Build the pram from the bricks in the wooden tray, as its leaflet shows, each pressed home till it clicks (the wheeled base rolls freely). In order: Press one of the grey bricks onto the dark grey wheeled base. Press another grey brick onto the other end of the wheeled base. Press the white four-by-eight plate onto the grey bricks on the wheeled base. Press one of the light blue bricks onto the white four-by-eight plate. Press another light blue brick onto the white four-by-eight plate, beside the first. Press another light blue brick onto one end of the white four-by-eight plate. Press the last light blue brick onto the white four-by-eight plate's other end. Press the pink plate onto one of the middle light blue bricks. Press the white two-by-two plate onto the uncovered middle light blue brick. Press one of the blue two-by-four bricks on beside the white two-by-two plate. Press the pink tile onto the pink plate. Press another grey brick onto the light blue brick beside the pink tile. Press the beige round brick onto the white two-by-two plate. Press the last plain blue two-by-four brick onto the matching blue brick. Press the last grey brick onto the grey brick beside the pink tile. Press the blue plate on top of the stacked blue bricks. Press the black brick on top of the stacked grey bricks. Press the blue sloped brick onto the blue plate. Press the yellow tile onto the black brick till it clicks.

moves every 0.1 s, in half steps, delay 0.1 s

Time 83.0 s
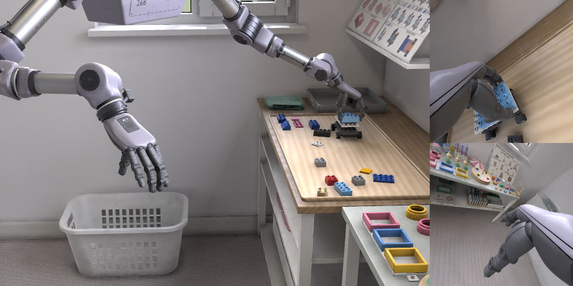C519 R460617534500600500579500438096t515488623i526605624m505606625r484606622l460602603e365569582 L626658765500600497400500500057t516489624i524417625m505417625r488457555l472460551e529574762

L501510503
L502508501
L502506501
L500506500
L497512496
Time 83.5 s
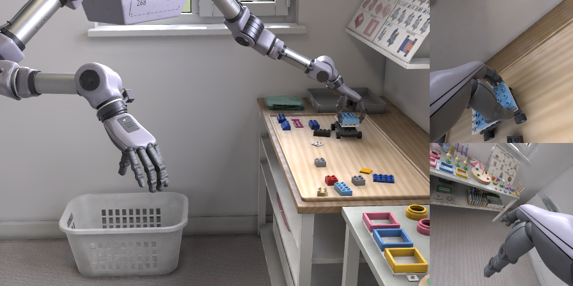C519 R460617535500600500579500438096t515488623i526605624m505606625r484606622l460602603e365569582 L627660766500600498400500500057t516489624i524417625m505417625r488457555l472460551e530575760

L494518495
L489526495
L485530495501500503500t503455488i498521497m500521495
L482530495
L482530495499500502500
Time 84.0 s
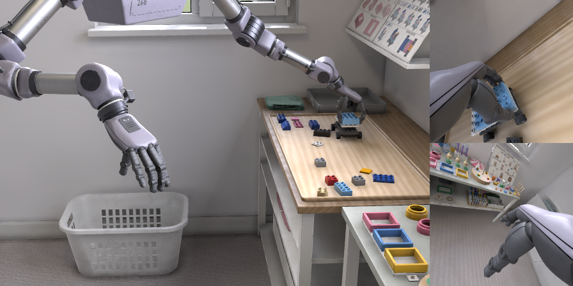C519 R460617535500600500579500438096t515488623i526605624m505606625r484606622l460602603e365569583 L627661766500600498400500500057t516491624i524419625m505419624r488457555l472460551e530576758

hold
hold
hold
hold
L479534496
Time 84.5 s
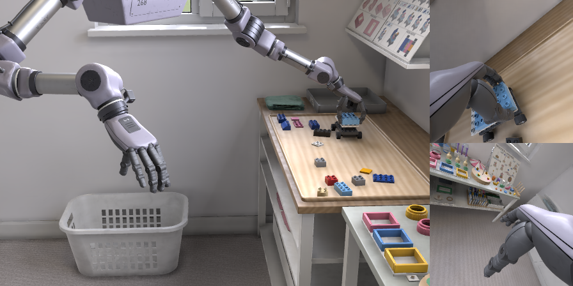C519 R460617535500600500579500438096t515488623i526605624m505606625r484606622l460602603e365569583 L627661765501600498400501500057t515491624i524419625m505419624r488457555l472460551e530576758

L478540495500500504500
hold
L480534495
L491506500499500502500
L498494504498500499500t505461488i498521496m500523495
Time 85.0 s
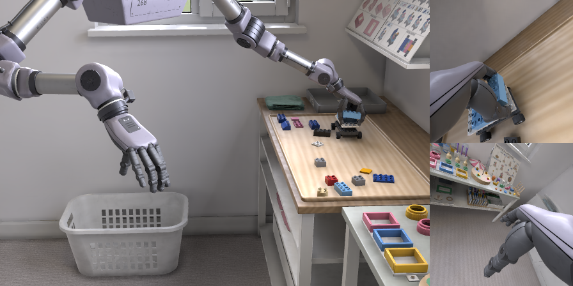C519 R460617535500600500579500438096t515488623i526605624m505606625r484606622l460602603e365569583 L627662765500600498400500501046t514482624i523423625m505420624r488457555l472460551e531577757

L501492503t505461487i498521496m500524494
Lt505460486m500524493
L502496501
hold
hold
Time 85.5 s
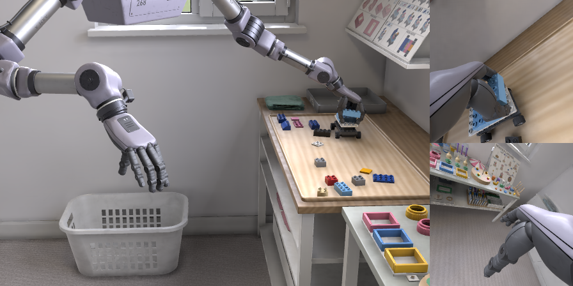C519 R460617534500600500579500438096t515488623i526605624m505606625r484606622l460602603e365569582 L627661766501600497400501501038t513479623i523426624m505425625r488457555l472460551e530576759

hold
hold
hold
L500496482
L499494462
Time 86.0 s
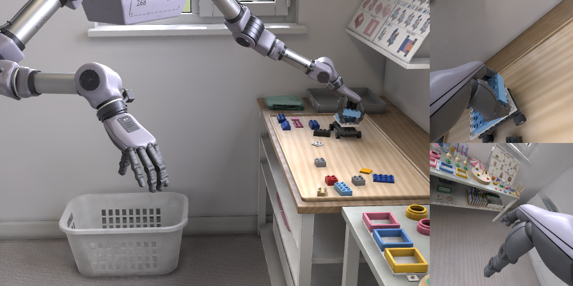C519 R460617534500600500579500438096t515488623i526605624m505606625r484606622l460602603e365569582 L627661765501600497400501501038t514479623i523427624m505425625r488457555l472460551e530576759

L500502437
L502510420
L502524411
L501538418501500503500
L496554437
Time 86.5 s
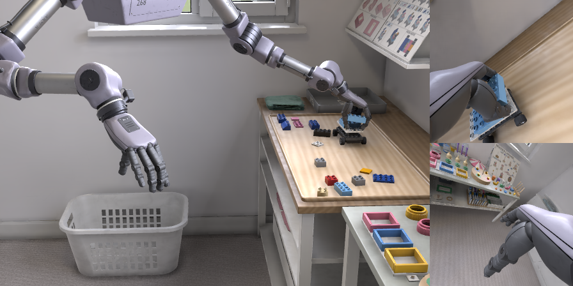C519 R460617535500600500579500438096t515488623i526605624m505606625r484606622l460602603e365569583 L628661747500600498400501501038t514481623i523428624m505427624r488457555l472460551e528581753

L489568459
L482578482
L492504498500500500500
hold
Lt505469490i498519495m500508498
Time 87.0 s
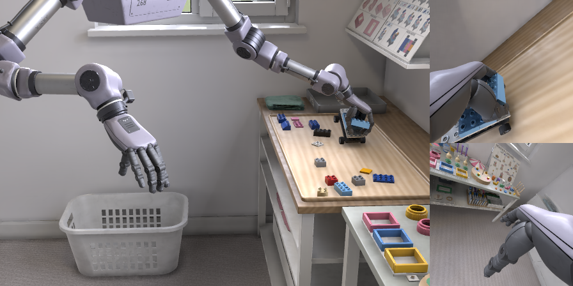C519 R459617534500600500579500438096t515488623i526605624m505606625r484606622l460602603e365570583 L629663740496600500400496501028t513474621i523426624m505435621r488457555l472460551e530584746

L504498502t505472492i498520496
hold
hold
hold
Li498521495
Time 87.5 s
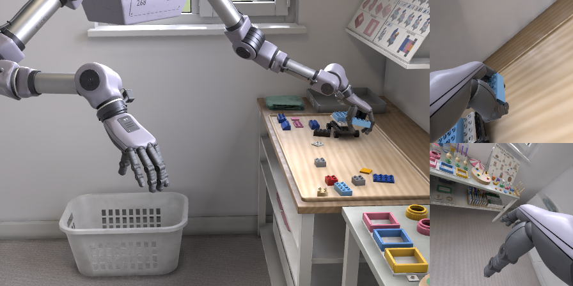C519 R460617534500600500579500438096t515488623i526605624m505606625r484606622l460602603e365569582 L629663740498600499400498501028t513474621i523427624m505435622r488457555l472460551e530584746

hold
hold
Li498519496m500509497
hold
hold
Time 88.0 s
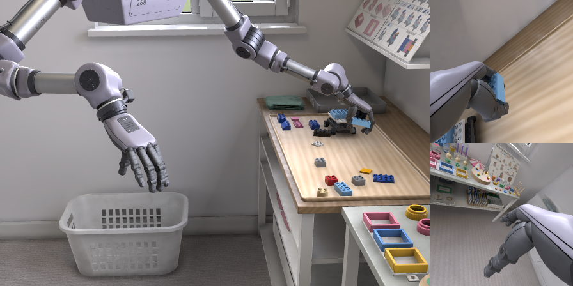C519 R460617534500600500579500438096t515488623i526605624m505606625r484606622l460602603e365569582 L629662740498600499400498501027t513474621i523428623m505436622r488457555l472460551e530584746

hold
L500516500
L500534500498500499500
L498546499497500496500
L500550500
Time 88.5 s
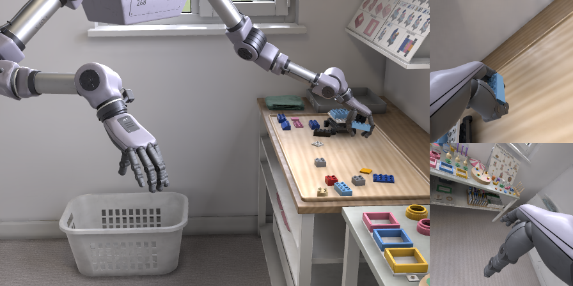C519 R460617534500600500579500438096t515488623i526605624m505606625r484606622l460602603e365569583 L629667740499600498400499501027t513474621i523428623m505436622r488457555l472460551e531584743

L500544500499498497500
L501530498
L499514502
L500504500
hold
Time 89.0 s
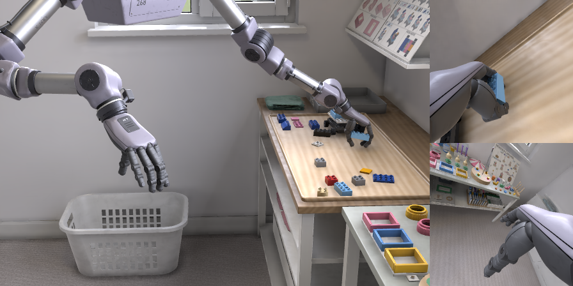C519 R460617534500600500579500438096t515488623i526605624m505606625r484606622l460602603e365569583 L629675740501600497400501500027t513474621i523428623m505436622r488457555l472460551e536584734

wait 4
L498502499
hold
hold
hold
Lt502486497i499510498m500505498
Lt500501500i500501500m500501500
Li500499500m500499500
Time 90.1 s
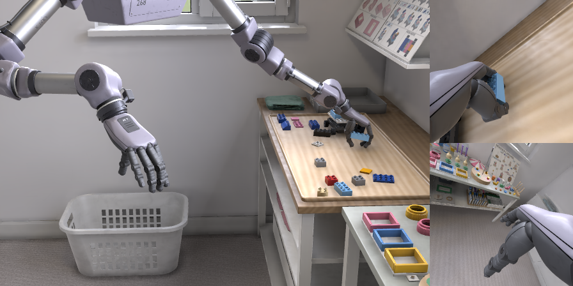C519 R460617534500600500579500438096t515488623i526605624m505606625r484606622l460602603e365569583 L629675740501600497400501500028t513475621i523427623m505435622r488457555l472460551e536584733

hold
Lt500498500m500499500
Lt500499500i500499500
Lt500503500i500496500m500495500
Lt502510502i501489502m500485502r500502505l500501504
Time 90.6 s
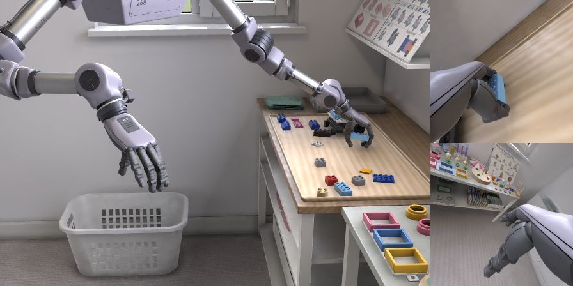C519 R460617534500600500579500438096t515488623i526605624m505606625r484606622l460602603e365569583 L629675740501600497400501500034t512478622i523424623m505433622r488457555l472460551e536584733

Lt503516503i501484502m500478503r500501505
Lt502516502i501486501r500501505l500501504
Lt501512501i501490500m500488501r500501505l500501504
Lt500508500i501494500m500493500r500501505l500501504
Li500498500r500501504l500501503
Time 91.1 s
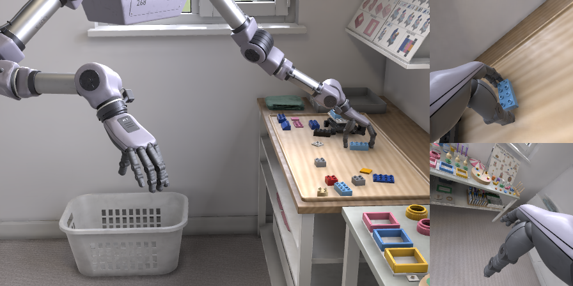C519 R460617534500600500579500438096t515488623i526605624m505606625r484606622l460602603e365569583 L629675740501600497400501500076t515498624i525405625m505409625r489459563l473461557e536584733

Ll500501502
Li500502500
hold
Li500501500
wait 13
L501498494502510501500t500497500i500502500m500501500
L502498487503520499500t500492501i500504501m500503500r500500499l500500499
L504498488503520499500t500498500i500502500m500501500r500500501l500500501
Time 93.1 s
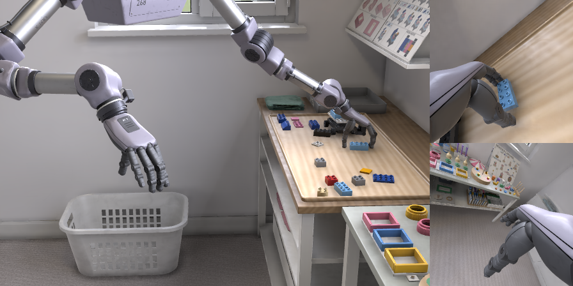C519 R460617534500600500579500438096t515488623i526605624m505606625r484606622l460602603e365569583 L629675739500600498400500503079t515500624i525406625m505406625r489460566l473462559e536584734

L503498490502516501500t500501500m500501500
Lr500500501l500500501
hold
hold
hold
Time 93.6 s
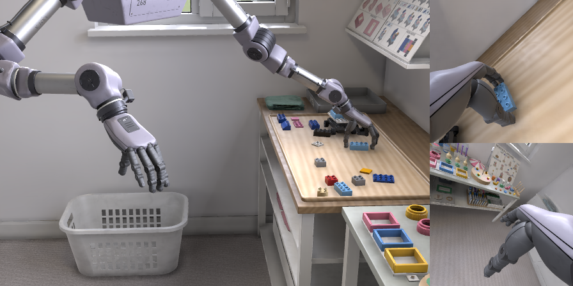C519 R460617534500600500579500438096t515488623i526605624m505606625r484606622l460602603e365569583 L630675737500600499401500515076t515498624i525408625m505408625r489460566l473462560e538583733

Lt500499500i500503500m500502500
Lt500495500i499506500m500505500
Lm500505500
Lt500495500i499506500m500505500
Lt500496500i499506500m500505500
Lt500496500i499505500m500505500
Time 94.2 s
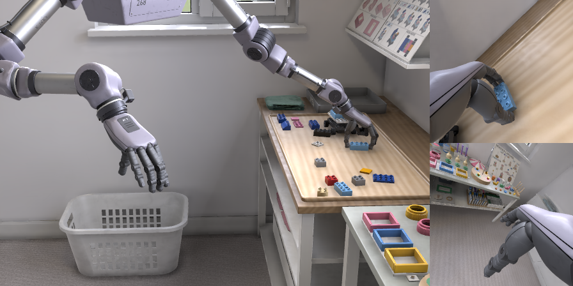C519 R460617534500600500579500438096t515488623i526605624m505606625r484606622l460602603e365569583 L630675737500600499401500515065t515494624i524414625m505413625r489460566l473462560e538583733

Lt500501500i500501500m500505500
Lm500501500
Lt501484499i499508500m500506499r500500498l500500498
Lt502466495i499516498m500513497r500500497
L500496500t504455489i498522497m500520495r500500497l500500497
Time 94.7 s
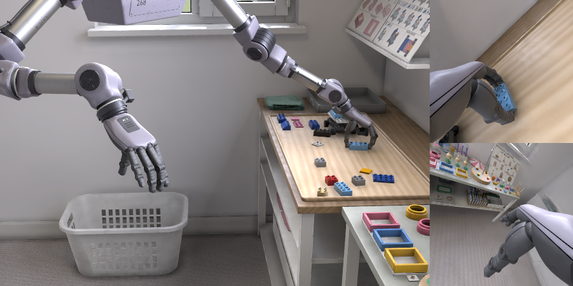C519 R460617534500600500579500438096t515488623i526605624m505606625r484606622l460602603e365569583 L630675737500600499401500514060t515493624i524418625m505417625r489460566l473462560e538583733

L500476500t504457489i498522496r500500497
L501450503t505456488i498524495m500523494r500500497l500500498
L501424503i498525495r500500497l500500498
L500408500r500500497l500500498
L499410497500502500500
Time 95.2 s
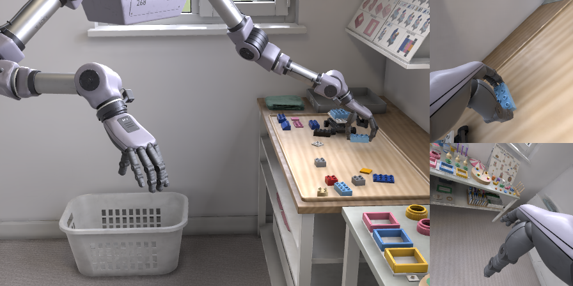C519 R460617534500600500579500438096t515488623i526605624m505606625r484606622l460602603e365569582 L630665738500600500401500514057t514490624i524418625m505418625r489460561l473462556e532584744

L499424497m500522494r500499497l500499498
L499456497
hold
Lr500499499l500499498
hold
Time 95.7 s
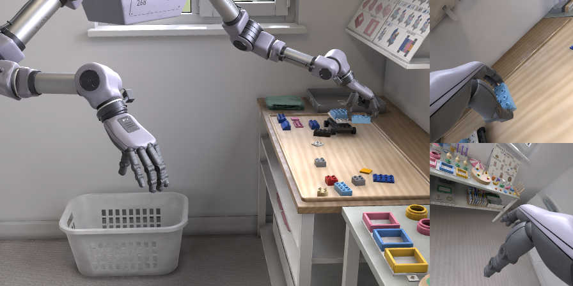C519 R460617534500600500579500438096t515488623i526605624m505606625r484606622l460602603e365569583 L629650737500600500401500515057t514490625i524418625m505418625r488459557l473461553e528579757

B500500501
B503502510
B509506525
B516511542
B521515555
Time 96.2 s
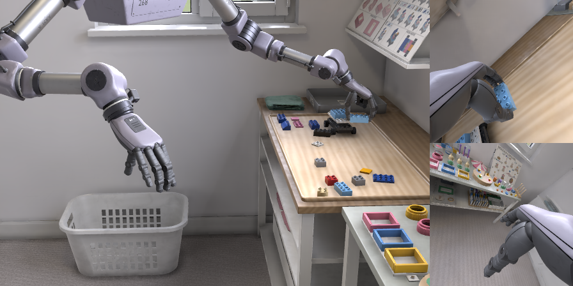C519 R466617535500600500581500441096t515488623i526605624m505606625r484606622l460602603e370569580 L629650743500600500401500512057t514490625i524418625m505418625r488458556l472461552e527579759

B523517564
B524518567
B523517564
B520515555
B515511542
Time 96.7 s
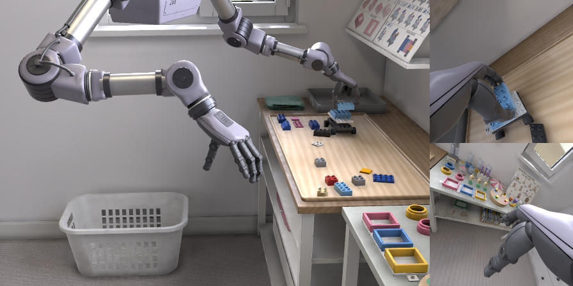C519 R512617544500600500592500460096t515488623i526605624m505606625r484606622l460602603e408569566 L624650783501600499401501489057t514490625i524418625m505418625r488458556l472461552e521579776

B509506525
hold
hold
hold
hold
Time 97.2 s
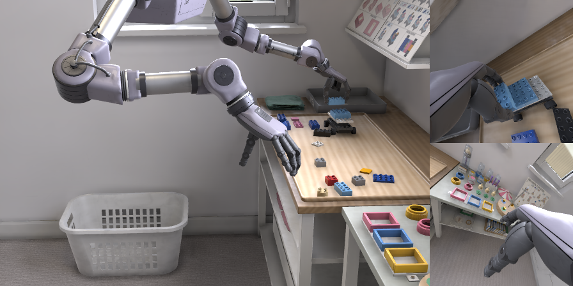C519 R528617550500600500595500468096t515488623i526605624m505606625r484606622l460602603e423569563 L620650798500600499402500481057t514490625i524418625m505418625r488458556l472461552e518579782

hold
hold
L503492486500502500500
L507486468500504500500
L514490446500508500500
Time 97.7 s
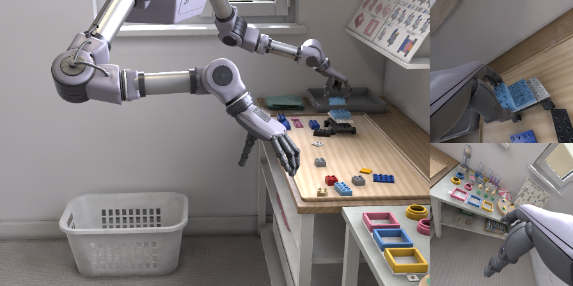C519 R528617550500600500595500468096t515488623i526605624m505606625r484606622l460602603e423569563 L620648796500600500402500482057t514490625i524418625m505418625r488458556l472461552e518579782

L517500430500510500500
L516510428500510500500
L515518436500510500500
L510522458
L505522476500504500500
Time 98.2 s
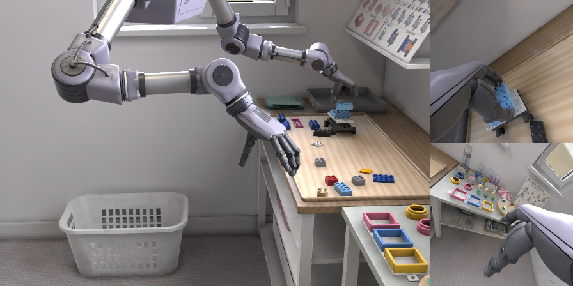C519 R528617550500600500595500468096t515488623i526605624m505606625r484606622l460602603e423569563 L624650779500600500400500490057t514490625i524418625m505418625r488458556l472461552e520584773

L500514491
hold
L500500500
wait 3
Lt506456487r500499499l500499499
hold
hold
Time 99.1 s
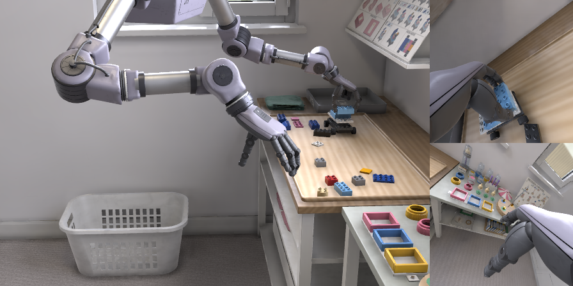C519 R528617550500600500595500468096t515488623i526605624m505606625r484606622l460602603e423569563 L624653777500600500400500492057t514490624i524418625m505418625r488458556l472460551e521586770

L501504503500498500500
L501508507497494501500
L500508504
L501506503
L500514500
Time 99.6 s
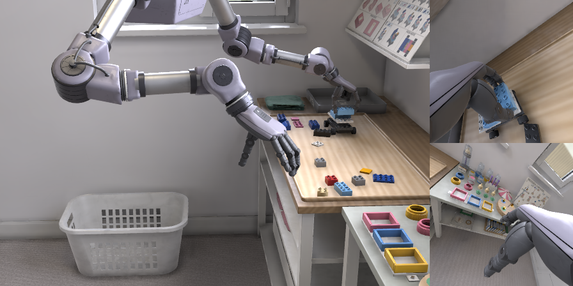C519 R528617550500600500595500468096t515488623i526605624m505606625r484606622l460602603e423569563 L625654778500600499401500489057t515490624i524418625m505418625r488457556l472460551e521586769

L500522500
L499522502
L500514504
L500510504
L502510501
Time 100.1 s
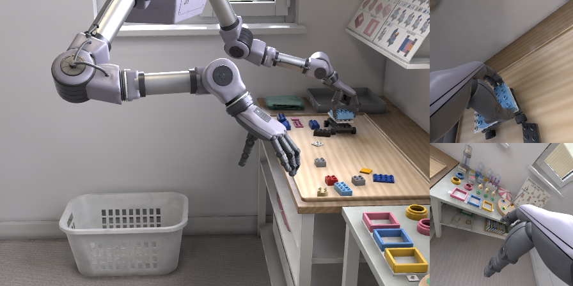C519 R528617550500600500595500468096t515488623i526605624m505606625r484606622l460602603e423569563 L624658778500600499401500489057t515490624i524418625m505418625r488457556l472460551e523587767

hold
L501506498
L498510499
L493518496
L489524495
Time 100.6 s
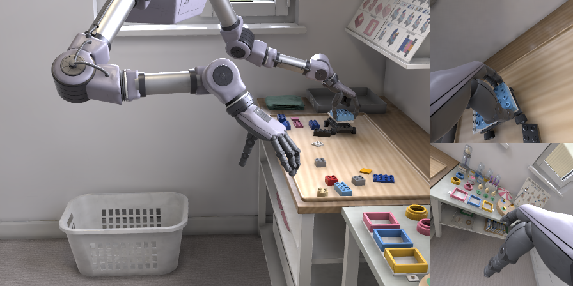C519 R528617550500600500595500468096t515488623i526605624m505606625r484606622l460602603e423569563 L625660779500600499401500489057t515491624i524419625m505419625r488457556l472460551e524587766

L487530495501500503500
L485530495t503455488i498523496
hold
hold
hold
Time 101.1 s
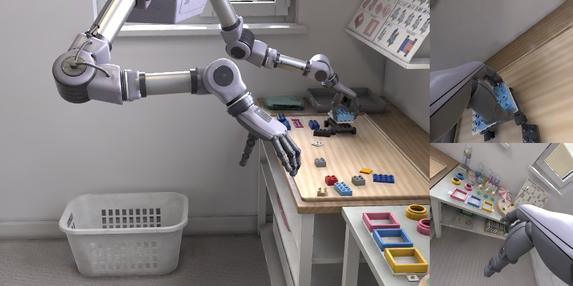C519 R529617550500600500595500468096t515488623i526605624m505606625r484606622l460602603e423569563 L625660778501600500401501489057t515491624i524420625m505419624r488457556l472460551e523588765

L484528496498500504500
hold
L487522498499500502500
L495510502
L496504503500500500500
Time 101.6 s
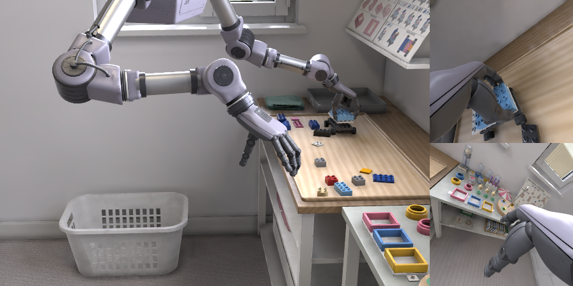C519 R529617550500600500595500468096t515488623i526605624m505606625r484606622l460602603e423569563 L625660778500600499401500489057t514491624i524420625m505419624r488457556l472460551e523588765

hold
L498506499
hold
hold
hold
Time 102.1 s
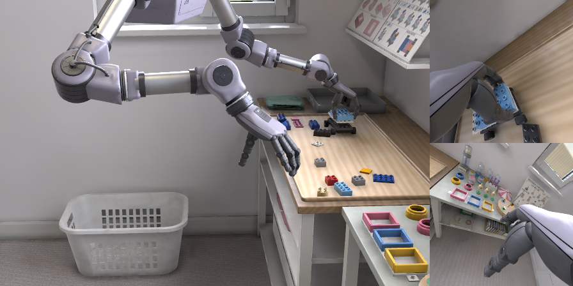C519 R528617550500600500595500468096t515488623i526605624m505606625r484606622l460602603e423569563 L625660779501600499401501489057t513491624i524419625m505419625r488457556l472460551e524588766

hold
L498498499
L498492499
L500490500498500499500
L504492502496502498500
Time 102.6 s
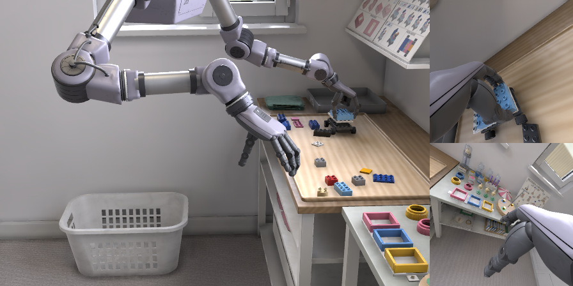C519 R528617550500600500595500468096t515488623i526605624m505606625r484606622l460602603e423569563 L625659778501600499401501489057t513491624i524419625m505419625r488457556l472460551e523587766

hold
hold
L500498500
hold
Lt506455488
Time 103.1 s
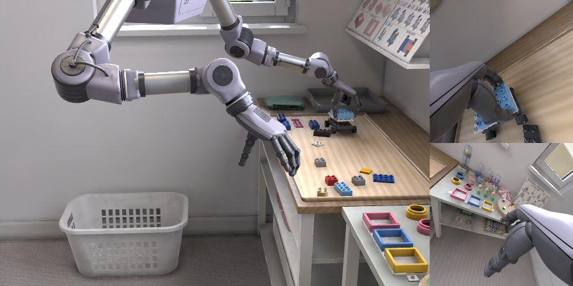C519 R528617550500600500595500468096t515488623i526605624m505606625r484606622l460602603e423569563 L625658778501600498401501490057t513491624i524419625m505419625r488457556l472460551e523587767

hold
hold
hold
hold
hold
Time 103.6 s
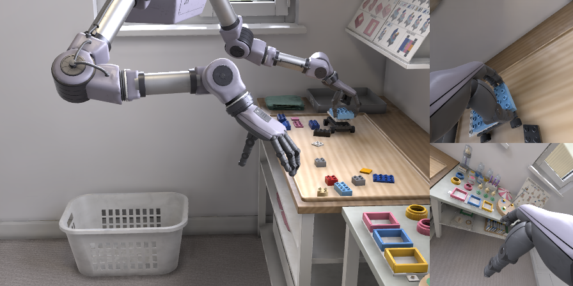C519 R528617550500600500595500468096t515488623i526605624m505606625r484606622l460602603e423569563 L625658778501600498401501490057t514491624i524419625m505419625r488457556l472460551e523587767

hold
hold
hold
L499484502
L499472506499500497500
L498480508
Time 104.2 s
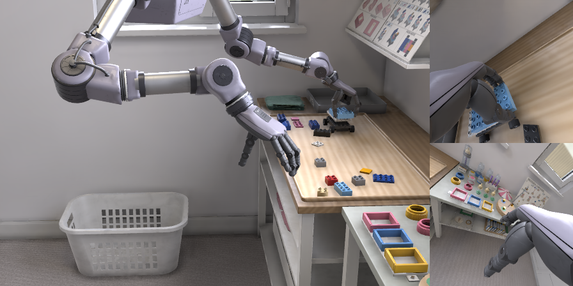C519 R528617549500600500595500468096t515488623i526605624m505606625r484606622l460602603e423569563 L625657778501600498401501490057t514491624i524419625m505419625r488457556l472460551e522587768

L499498502
L501514498
L500524500
L498522504
L500514504
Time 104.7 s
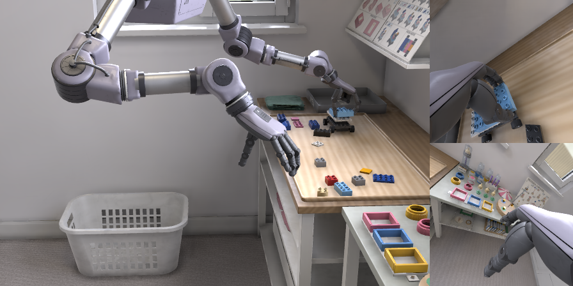C519 R528617550500600500595500468096t515488623i526605624m505606625r484606622l460602603e423569563 L625657780502600497401502490057t514491624i524419625m505419625r488457556l472460551e522586769

L501510503
L500510500
L500508500
L503506499
L499510497
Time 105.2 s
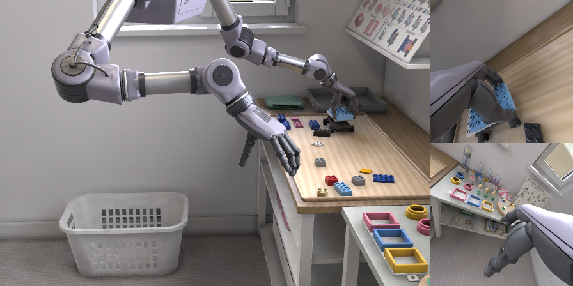C519 R528617550500600500595500468096t515488623i526605624m505606625r484606622l460602603e423569563 L625660780502600497401502490057t514491624i524419625m505419625r488457556l472460551e523587767

L496516496499500502500
L491522495
L488526496501500503500
L488522496
Lt507455489
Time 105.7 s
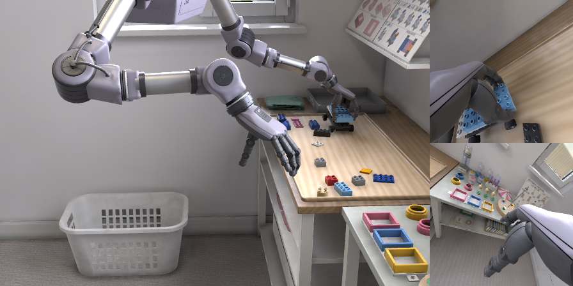C519 R529617550500600500595500468096t515488623i526605624m505606625r484606622l460602603e423569563 L625662780502600498400502490057t514491624i524419625m505419624r488457556l472460551e524587766

hold
hold
hold
hold
L487518498
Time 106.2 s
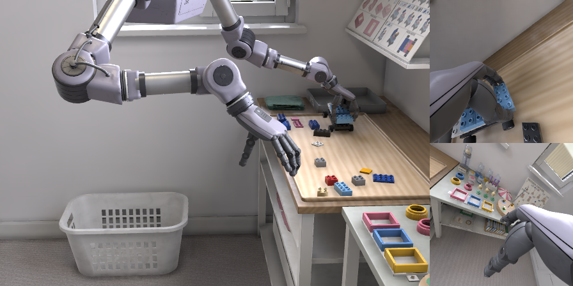C519 R529617550500600500595500468096t515488623i526605624m505606625r484606622l460602603e423569563 L625663779501600499400501491057t514491624i524419625m505418624r488457556l472460551e524588765

L486524497
L484522496
L490510497
L499496502
L506480505496498498500
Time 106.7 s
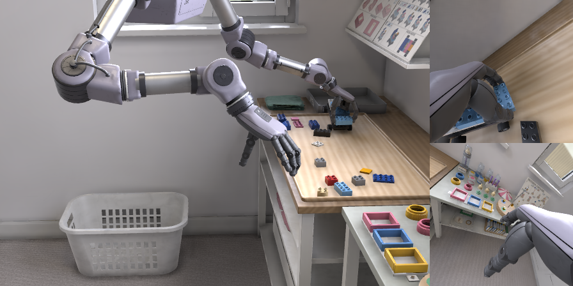C519 R529617550500600500595500468096t515488623i526605624m505606625r484606622l460602603e423569563 L624664779502600499400501491057t515491624i524419626m505418624r488457556l472460551e524588765

L506482505
L504492502t503455488
hold
hold
hold
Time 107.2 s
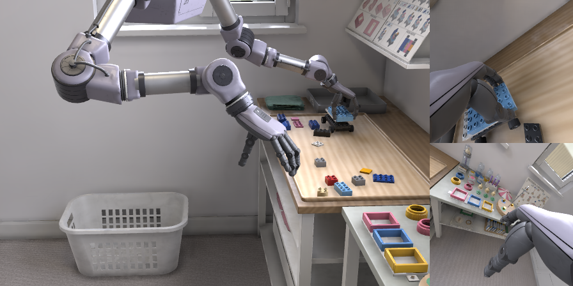C519 R528617550500600500595500468096t515488623i526605624m505606625r484606622l460602603e423569563 L625661780502600498401502490057t517491624i524419625m505419625r488457556l472460551e524587767

hold
Lt502454488
hold
hold
hold
